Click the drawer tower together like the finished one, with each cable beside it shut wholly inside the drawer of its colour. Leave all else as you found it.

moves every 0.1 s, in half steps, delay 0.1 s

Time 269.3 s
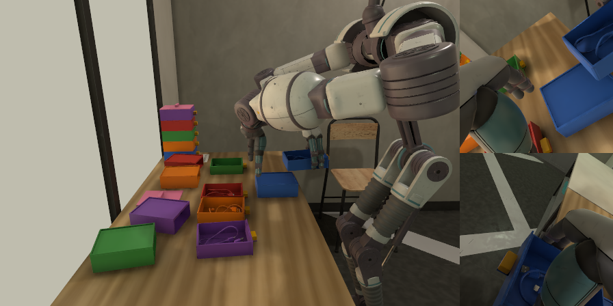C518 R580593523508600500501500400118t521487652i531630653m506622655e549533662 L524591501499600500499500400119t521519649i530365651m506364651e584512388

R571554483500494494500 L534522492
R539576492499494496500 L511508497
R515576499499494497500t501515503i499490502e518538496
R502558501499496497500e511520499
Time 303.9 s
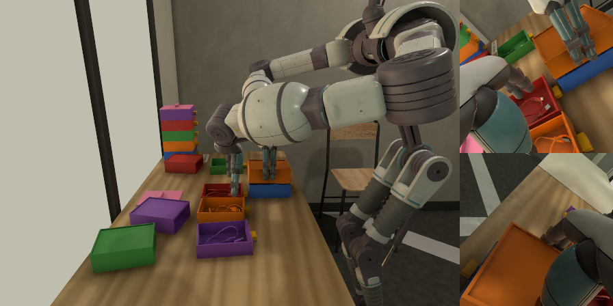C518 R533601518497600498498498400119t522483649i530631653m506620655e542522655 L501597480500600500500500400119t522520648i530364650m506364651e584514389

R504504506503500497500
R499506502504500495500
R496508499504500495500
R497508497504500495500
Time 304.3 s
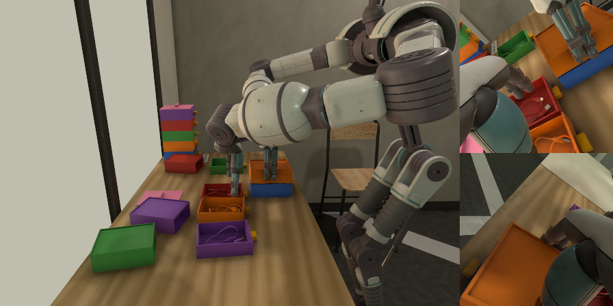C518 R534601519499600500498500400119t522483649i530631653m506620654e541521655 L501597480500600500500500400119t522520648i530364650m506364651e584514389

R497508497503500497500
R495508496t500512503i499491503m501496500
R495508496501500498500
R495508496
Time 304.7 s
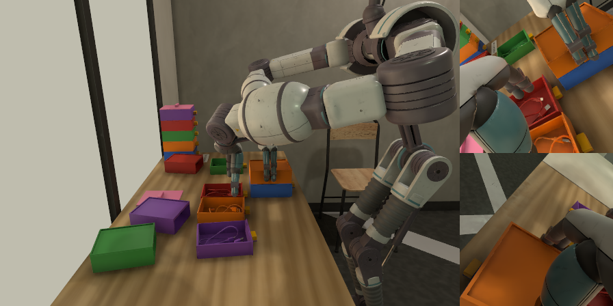C518 R534602518501600502498502400119t523483649i530631653m506620654e540520653 L501597480500600500500500400119t522520648i530364650m506364651e584514389

hold
hold
hold
R498512499
R498518499
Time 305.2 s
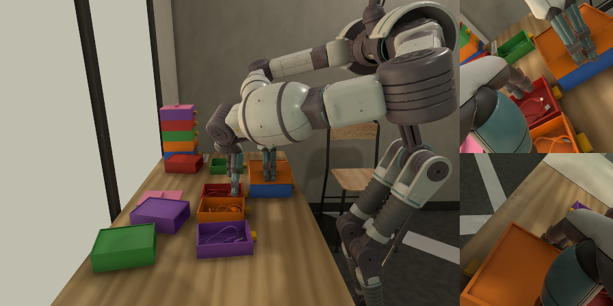C518 R533602518502600502498502400119t523483650i530631653m506621654e540520652 L501597480500600500500500400119t522520648i530364650m506364651e584515389

R498522499
R500526500i500489503
R498530499
R498534499
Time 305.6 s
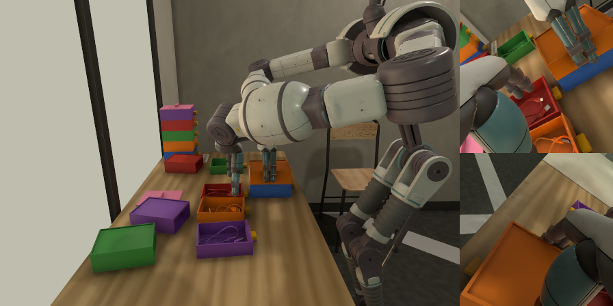C518 R533602518502600503498503400119t524483650i530630653m506621654e540521652 L502597480500600500500500400119t522520648i530364650m506364651e584514389

hold
hold
R496504499500500500500
R499506497498500499500t498508502i499494502m500495500
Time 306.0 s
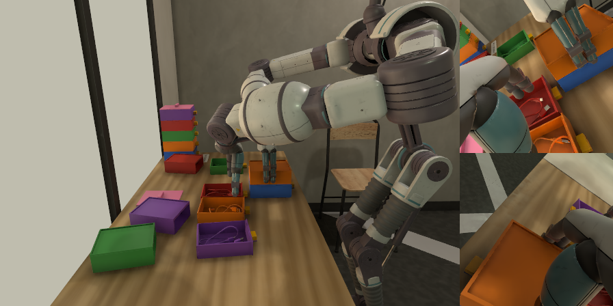C518 R533602518502600504498504400119t524484650i530629654m506622654e540521651 L502597480500600500500500400119t522520648i530364650m506364651e584515389

R499502497t499502500i500498501m500498500
R502492501t500499499i500499500m500499500
R502492501t500498499i500498500m500501500
Rt500498499i500499499
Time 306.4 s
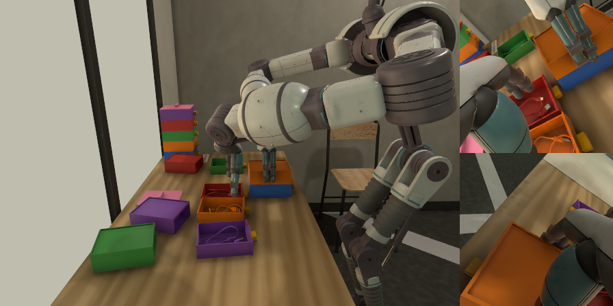C518 R533602518502600503498503400119t524483649i530630653m506623654e539521652 L501597480500600500500500400119t522520648i530364650m506364651e584515389

Ri500502499
R498496499t500497498i500504498m500503500
R498482499t499493497i500508496m500508500
R500464500t495493496i500508495m500512497
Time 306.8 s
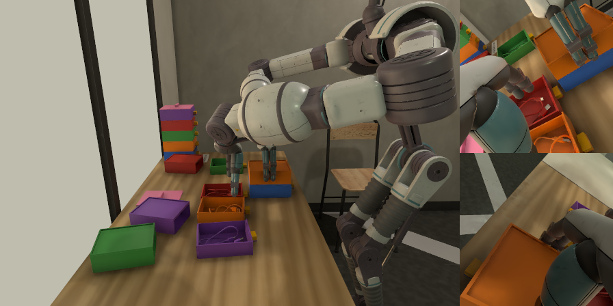C518 R533600518502600503498503400119t523480648i530632652m506625654e540521652 L501597480500600500500500400119t522520648i530364650m506364651e584514389

R500450500t499496498i500506497m500512495e496466505
R497444501t500499499m500509495e494462504
R500448500t501501501e496468505
R500462500t500502501e497478503
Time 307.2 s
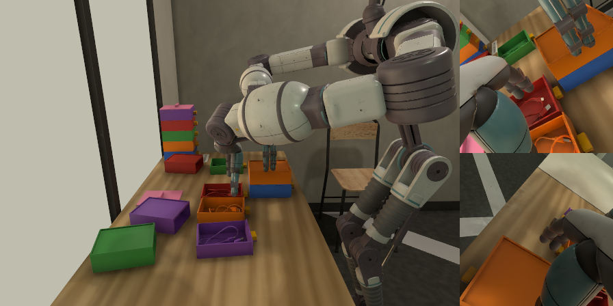C518 R533590518502600503498503400119t522475645i530639648m506639649e539514653 L501597480500600500500500400119t522520648i530364650m506364651e584514389

R498476499
hold
hold
hold
hold
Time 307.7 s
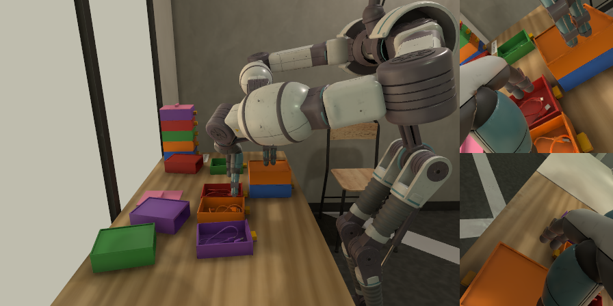C518 R533586518502600503498503400119t522476646i530639648m506640649e539511654 L501597480500600500500500400119t522520648i530364650m506364651e584514389

B500502500
B500505500
B500508500
B500512500
B500516500
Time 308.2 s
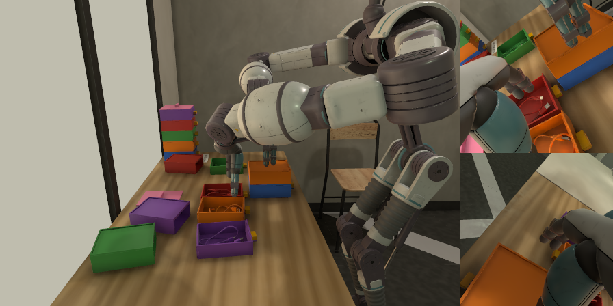C518 R533586517502600503498503400119t522476646i530639648m506640649e539511652 L501597478500600500500500400119t522520648i530364650m506364651e584514387

B500519500
B500522500
B500525500
B500528500
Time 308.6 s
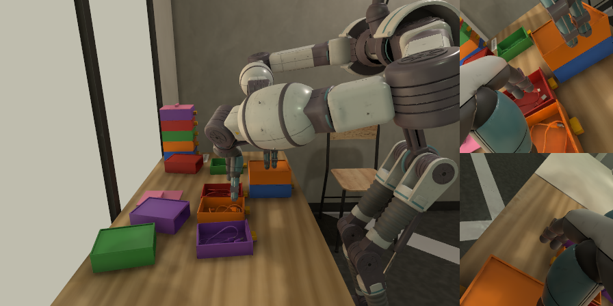C518 R533586509502600503498503400119t522476646i530639648m506640649e538511644 L501597471500600500500500400119t522520648i530364650m506364651e583514380

B500530500
B500533500
B500535500
B500536500
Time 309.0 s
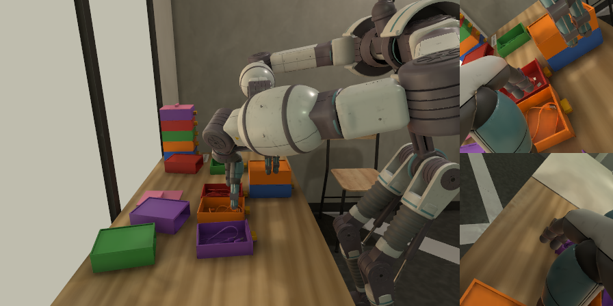C518 R532586496502600503498503400119t522476646i530639648m506640649e538511632 L501597458500600500500500400119t522520648i530364650m506364651e583514367

B500538500
B500539500
B500540500
B500540501
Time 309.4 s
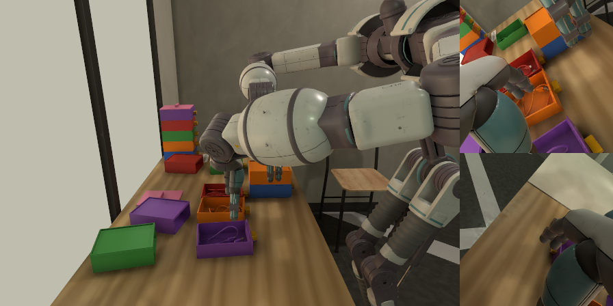C518 R532586480502600503498503400119t522476646i530639648m506640649e538511616 L500597442500600500500500400119t522520648i530364650m506364651e583514351

B500541501
B500540500
B500540500
B500539500
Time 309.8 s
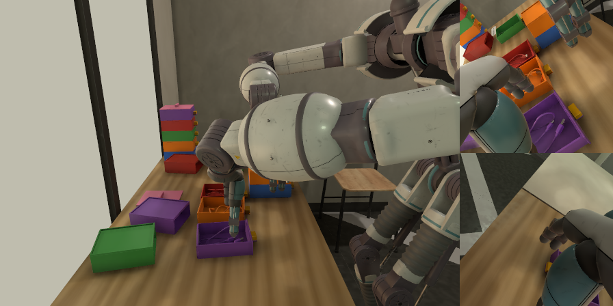C518 R531586463502600503498503400119t522476646i530639648m506640649e537511599 L500597425500600500500500400119t522520648i530364650m506364651e582514334

B500538500
B500536500
B500535500
B500533500
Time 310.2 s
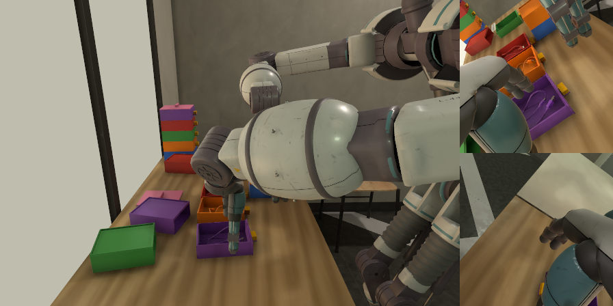C518 R531586447502600503498503400119t522476646i530639648m506640649e537511583 L499597409500600500500500400119t522520648i530364650m506364651e582514318

B500531500
B500528500
B500525500
B500522500
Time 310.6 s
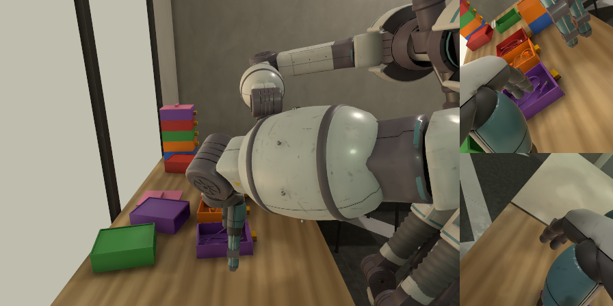C518 R531586434502600503498503400119t522476646i530639648m506640649e536511570 L499597396500600500500500400119t522520648i530364650m506364651e582514305

B500519501
B500516500
B500512500
B500509500
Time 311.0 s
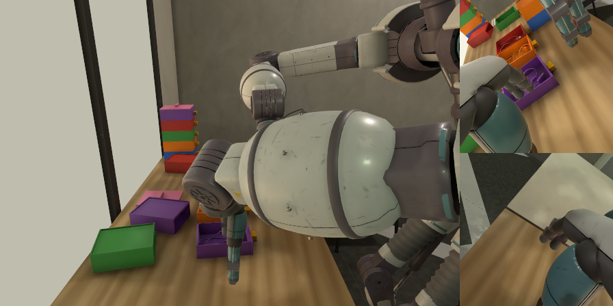C518 R531586425502600503499503400119t522476646i530639648m506640649e536511561 L499597387500600500500500400119t522520648i530364650m506364651e582514297

B500505500
hold
hold
hold
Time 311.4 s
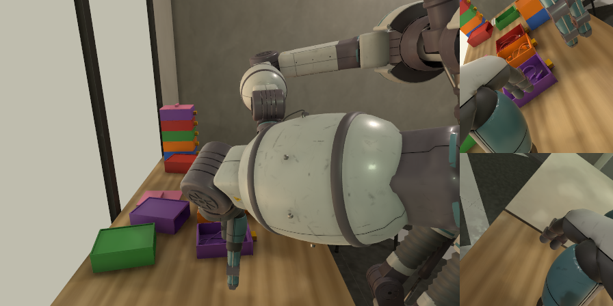C518 R530586423502600503498503400119t522476646i530639648m506640649e536511559 L499597385500600500500500400119t522520648i530364650m506364651e581514294

hold
hold
R498498533500502500500 L497500528
R494494568500506500500t500503503i499496503m500496503 L493498561
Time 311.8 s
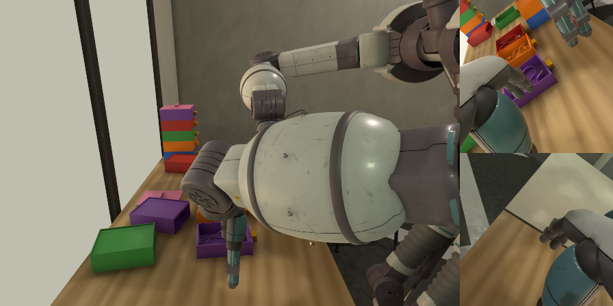C518 R530586423502600503498503400119t522476646i530639648m506640649e536511559 L499597385500600500500500400119t522520648i530364650m506364651e581514294

R493492597500508500500t500504503m500495503e553486589 L489494591500502500500
R492492607498510499500t500502500i500499500m500499500e562482592 L487494603
R491492609500510500500t500507502i500495502m500497501e570482595 L488496608500504500500
R492492607500508500500t500501501i500499501m500499501e573484590 L488496606
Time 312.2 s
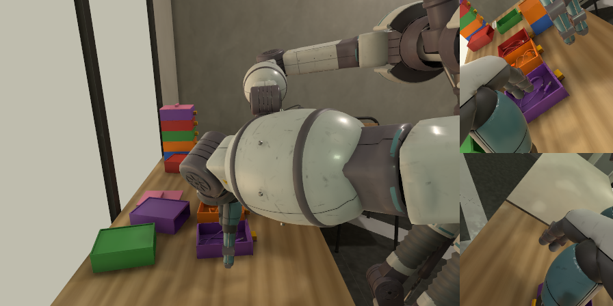C518 R529584441502600502493502400119t522480648i530636650m506636651e546509575 L497596401500600500499500400119t522520648i530364650m506364651e572517301

R493490605500508500500i500499501e577484585 L487494603e436508554
R492490607500510500500e581484580 L486494605500502500500e437506557
R491490609500510500500e585484575 L486494605e437508561
R491492609500508500500e587486569 L488496608502502501500e441510565
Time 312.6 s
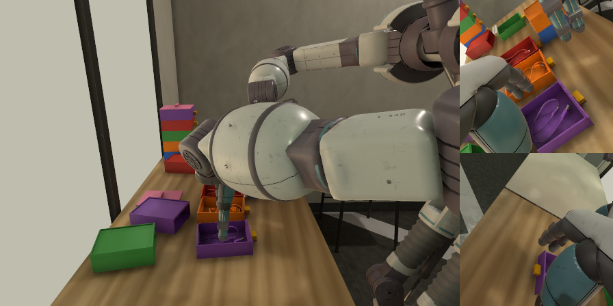C518 R527582463501600501486502401119t522481649i530635651m506635652e563506594 L494595423500600500498500400119t522520648i530364650m506364651e558519312

R492492607500508500500e587486561 L486496605502502501500e444508568
R491490604500510500500e589486555 L486496605e444506572
R493492605500510500500e587488550 L489498604499502502500e446508575
R492492607502510501500e586488545 L489496602e450508574
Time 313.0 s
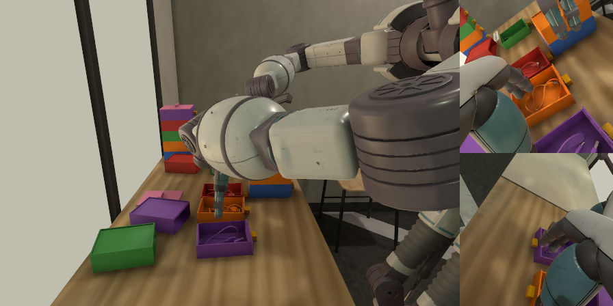C518 R525580486501600501480501402119t522481649i530635651m506635652e582503608 L491594446501600500496500400119t522520648i530364650m506364651e546521327

R491492609502510501500e584488538 L490496587502502501500e459506566
R489490608500510500500 L489494570502502501500
R492492607500508500500 L496498539
R493492605500508500500
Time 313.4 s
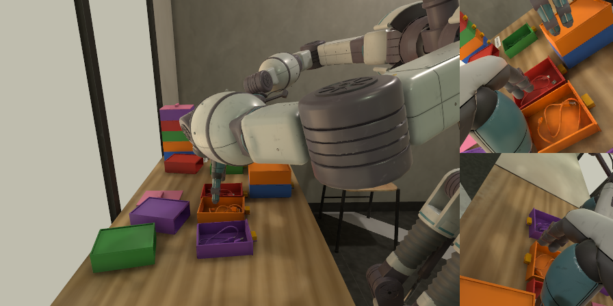C518 R523578509500600500473500404119t522481649i530635651m506635652e600501616 L489593464501600500495500400119t522520648i530364650m506364651e537522341

R491490604500510500500
R494490601501510498500 L499500497
R493492592500508500500
R493494580502506501500
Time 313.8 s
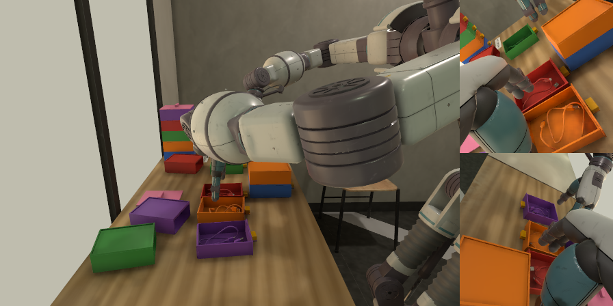C518 R522576531500600500467500406119t522481649i530635651m506635652e616499621 L489593466500600500495500400119t522520648i530364650m506364651e536522342

R495498547
hold
R501500498
R501500498
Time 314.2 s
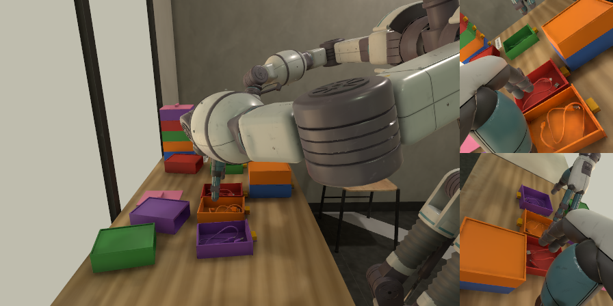C518 R521576542500600500464500407119t522481649i530635651m506635652e621499622 L488593466500600500495500400119t522520648i530364650m506364651e536522342

L504502501t500498501i500503501m500501501
L515516511t500495503i500506503m500505503
L527534521t500492504i500509504m500508503
L537546529t500490504i500510503m500510502
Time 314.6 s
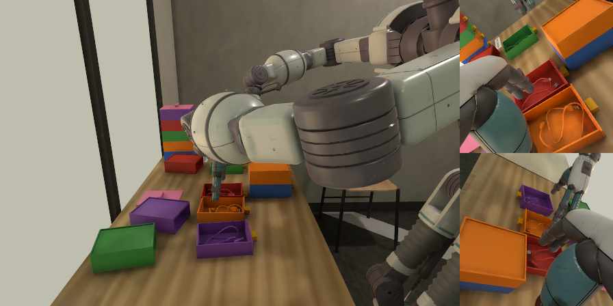C518 R521576542500600501464500407119t522481649i530635651m506635652e621499622 L489594467500600500495500400119t521519649i529367651m506365652e536523342

L541548530t500488502i500510502m500511501e497520516
L537546527500502500500t500489501i500508500m500510500e497518516
L530536523t500491500i500508500m500510500
L516520514t500492500i500509500m500510500
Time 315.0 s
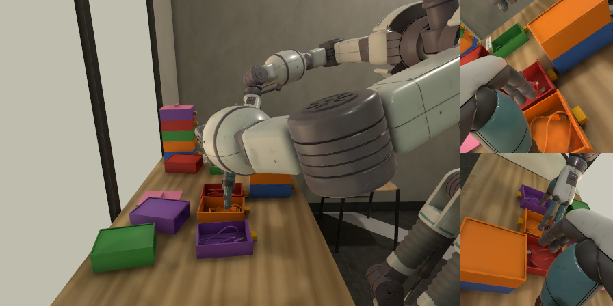C518 R521576542500600501464501407119t522481649i530635651m506635652e621499622 L497604473500600500494500400105t522505653i529379655m506379654e536527346

L507508504t500491500i500510500m500511500
Lt500489500i500511500m499511500
Lt500489500i500511500m499511500
Lt500489500i501511500m500511500
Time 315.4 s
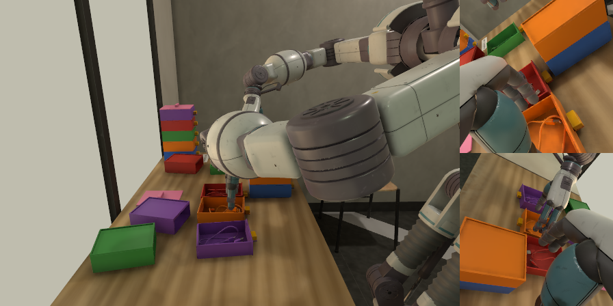C518 R521576542500600501464501407119t522481649i530635651m506635652e621499622 L499607474500600500494500400081t522494653i529392654m506392654e536529347

Lt500490500i501505500m500505500
Lt500497500i500505500m500505500
Lt500498500i500504500m500504500
Lt500497500
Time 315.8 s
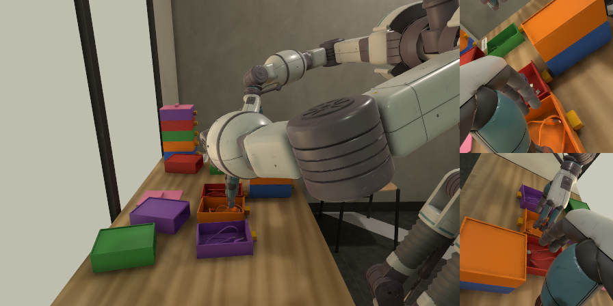C518 R521576542500600501464501407119t522481649i530635651m506635652e621499622 L499607474500600500494500400060t522482653i530401655m506401654e536529346

Lt500499500i500501500m501500500
Lt500495500i500503500m500501500
Lt500499500i500501500m500500501
Lt500497500i500502500m500501500
L500502500t499500500i500499500
L500512500
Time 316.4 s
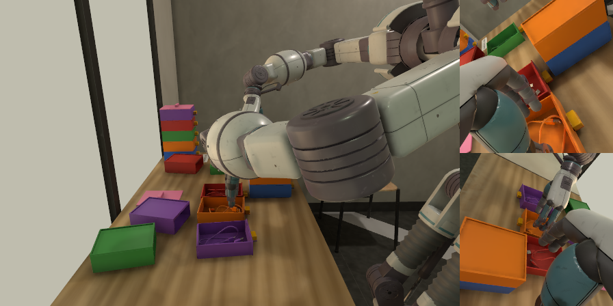C518 R521576542500600501464501407119t522481649i530635651m506635652e621499622 L499607474500600500494500400053t522479653i530406655m506405655e536529346

L502524501t500501500
L502530501m500499500
L500526500
L498520493
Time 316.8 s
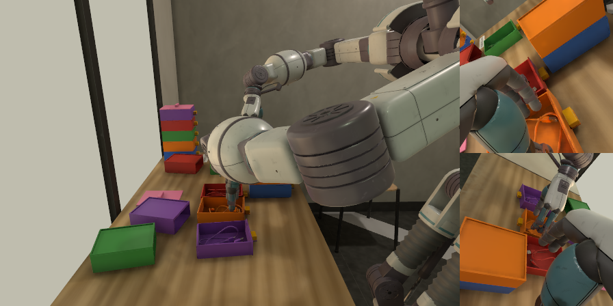C518 R521576542500600501464501407119t522481649i530635651m506635652e621499622 L500611474501600500494500400053t521479653i530405655m506405654e536531347

L498516487
L497510478
L497506470e509494478
L499506464
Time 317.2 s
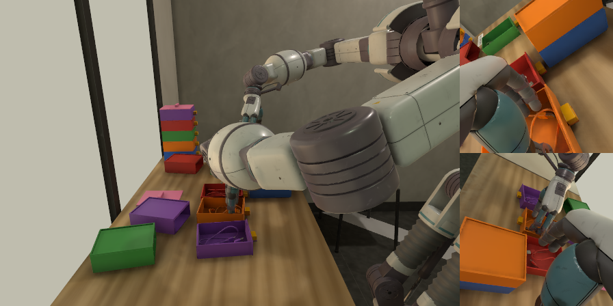C518 R521576542500600501464500407119t522481649i530635651m506635652e621499622 L499614472500600500494500400052t522478653i530405655m506405654e537533346

L497504463t500503500
L499504466
L497504463t500504500m499500501
L497504463
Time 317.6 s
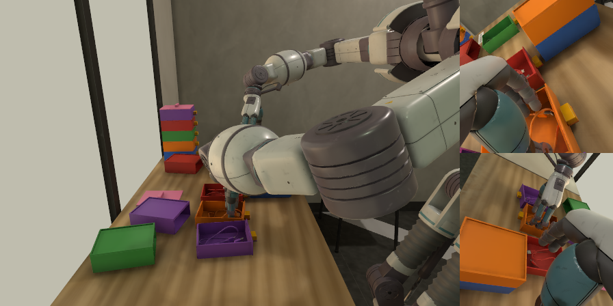C518 R521576542500600501464500407119t522481649i530635651m506635652e621499622 L499614465500600501494501400051t522477653i530405655m506405654e540532340

L497504465t500505500
L499504466m500499500
L499504472m500498500e508490482
L501504492t500505500
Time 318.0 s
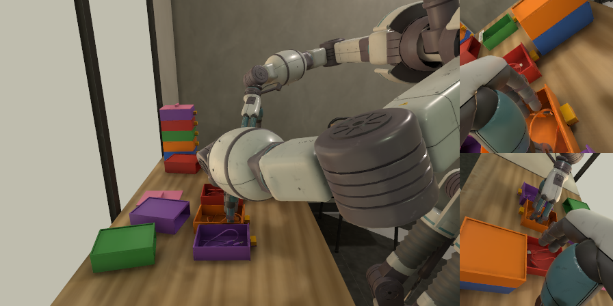C518 R521576542500600501464500407119t522481649i530635651m506635652e621499622 L498614459500600501494501400051t521478653i530405655m505406655e543532335

L499504516
L500504532m500497500
L501504534m500495501
L503504535t500504501
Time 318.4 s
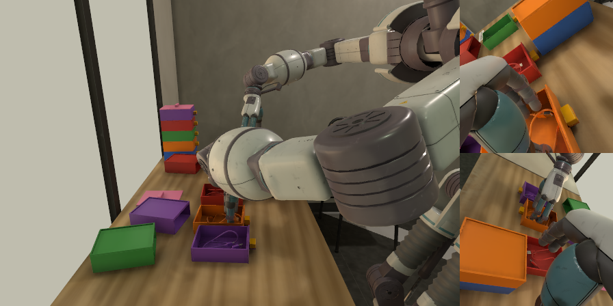C518 R521576541500600501464501407119t522481649i530635651m506635652e621499622 L498614460500600501494501400052t521479653i530405655m506408654e542531337

L504502533m500494501
L503490522m500493501
L502476513
L498464506t500501500e492474499
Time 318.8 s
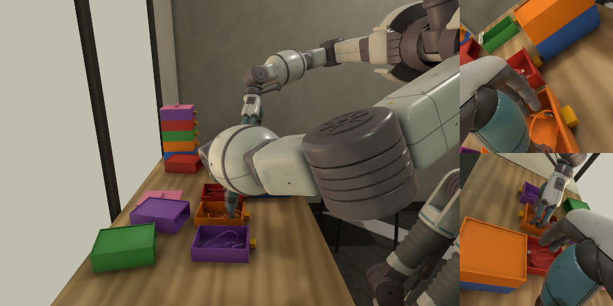C518 R521576542500600501464501407119t522481649i530635651m506635652e621499622 L499613466500600500494500400056t521481654i530405655m506404655e540532341

L496458499i500497500
L487458489t500503499i500493500m500497499
L477458480t500507499i500490500m500494499
L468456470t500510500i500489500m500491500
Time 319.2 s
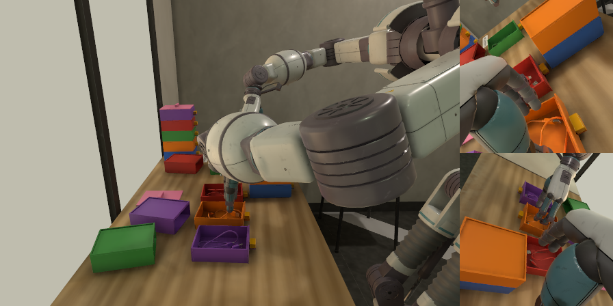C518 R521576542500600501464500407119t522481649i530635651m506635652e621499622 L498605466500600500494500400061t521483654i530402655m506400655e539527340

L463454467t500511500i500489500m500490500
L463458467t500511500i500489500m500489500
L470466471t500511500i500490500m500489500e503478486
L482480484t501511500i500490500m500489500
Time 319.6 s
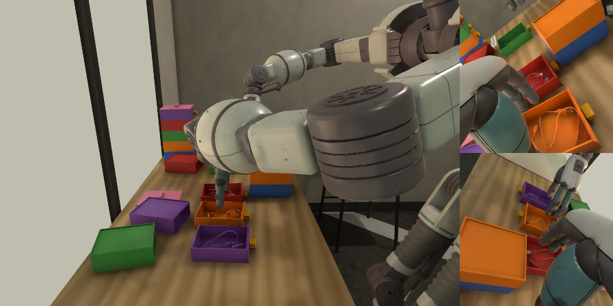C518 R521576542500600501464500407119t522481649i530635651m506635652e621499622 L491596459500600500494500400087t521495653i530388655m506388654e539523337

Lt501511500i500490500m500489500
L498500499t500510499i500490499m500489500
Lt500510497i500490497m500489498
Lt500510496i500490496m500490497
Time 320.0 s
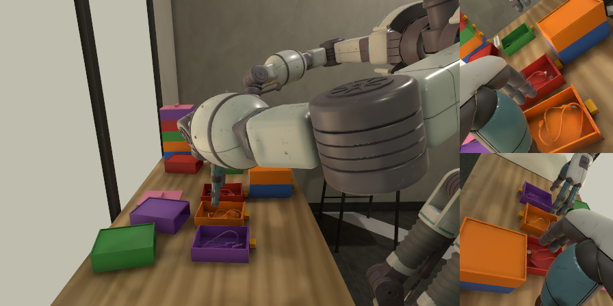C518 R521576542500600501464501407119t522481649i530635651m506635652e621499622 L488593457500600500494500400116t521510653i530374654m505374655e539521336

Lt500508496m500493497
hold
Lt500500499i500501500m500501500
L508512507t500494503i500506503m500505503
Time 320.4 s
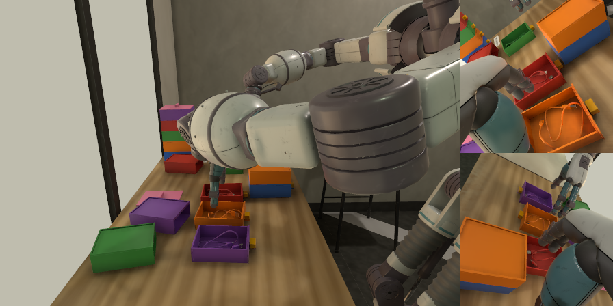C518 R521576542500600501464501407119t522481649i530635651m506635652e621499622 L488593457500600500494500400119t521520649i530364651m505364651e539521336

L522528518500502500500t500495503i500506503
L533544528499506502500i500506502m500505502
L539550534499506502500t500496502i500505502m500505501
L538550532500506500500t500498501i500501500m500501500
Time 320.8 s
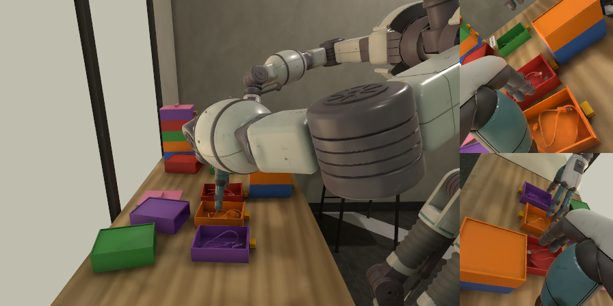C518 R521576542500600501464501407119t522481649i530635651m506635652e621499622 L492598460500600500492500400119t521515651i530371654m505369654e539524338

L530544523t500491503i500505502m500503501e497518514
L518536515500502500500t500498501i500501500m500502500
L508530507502502501500t500495501i500503501m500503500
L504530501t500502500i500498500m500500499
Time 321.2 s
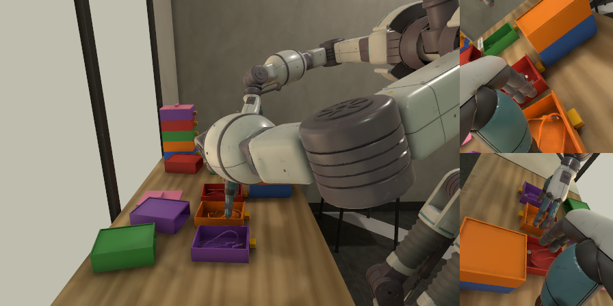C518 R521576542500600501464501407119t522481649i530635651m506635652e621499622 L498608465500600499489499401115t521509653i530375655m506373655e539528341

L500530500
L500522500m500499500
hold
Lt500504499i500496498m500496500
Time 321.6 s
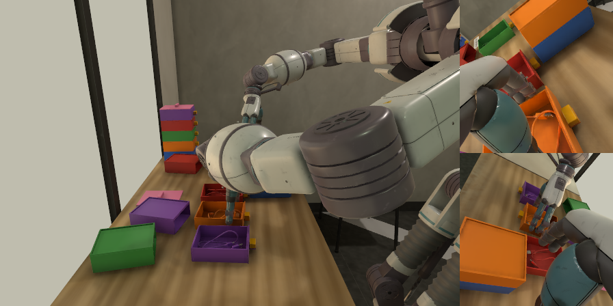C518 R521576542500600501464501407119t522481649i530635651m506635652e621499622 L499614466500600500488500401116t521510653i530374655m506373654e539532342

L500500500t500507497i500492496m500493498
Lt500508496i500490495m500492497
Li500489495
hold
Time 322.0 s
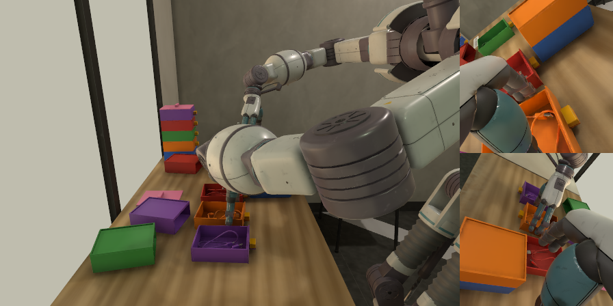C518 R521576542500600501464501407119t522481649i530635651m506635652e621499622 L499614466500600500489500401119t521518650i530372654m505366653e539532342

hold
hold
Li500495497
Lt500501499i500495497
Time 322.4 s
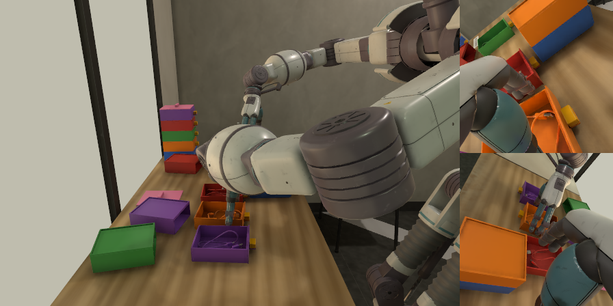C518 R521576542500600501464501407119t522481649i530635651m506635652e621499622 L499614466500600500489500401119t521519649i530368653m505364651e539532342

Li500495497
hold
hold
L500506500
L500514500i500496498m500501500
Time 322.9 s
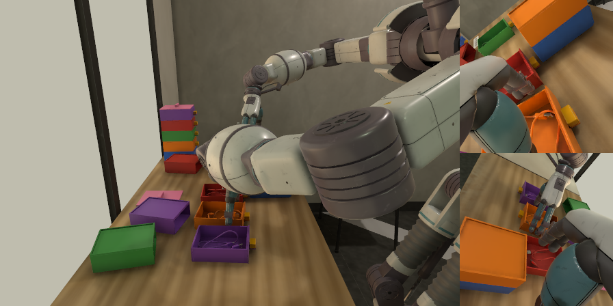C518 R521576542500600501464501407119t522481649i530635651m506635652e621499622 L499614466500600500489500401119t521520649i530368653m505364651e539532342

L500522500t500496502i500506502m500504502
L500524500t500495503i500507502m500505503
L500520500t500495503i500503501
Li501496499m500505501
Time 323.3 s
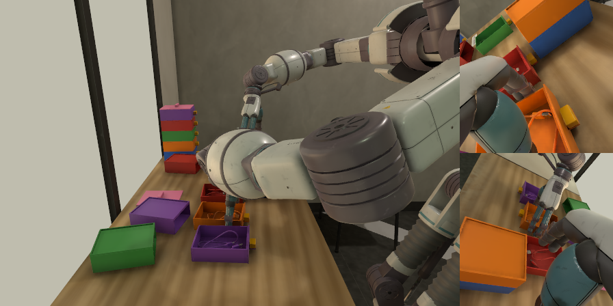C518 R521576542500600501464501407119t522481649i530635651m506635652e621499622 L498618466500600500489500401119t521518650i529376655m505367653e540534343

Lt501498500m500506500
hold
L500504500500500500500m500506501
Lm500506500
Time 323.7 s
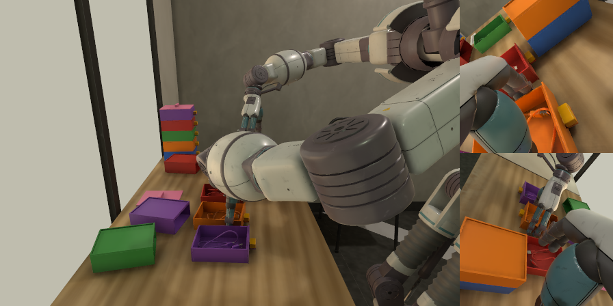C518 R521576542500600501464501407119t522481649i530635651m506635652e621499622 L499619466500600500489500401119t522517650i530372654m506374654e540535343

L500498500m500505500
Lm500505500
L500498500m500505500
L500498500m500505500
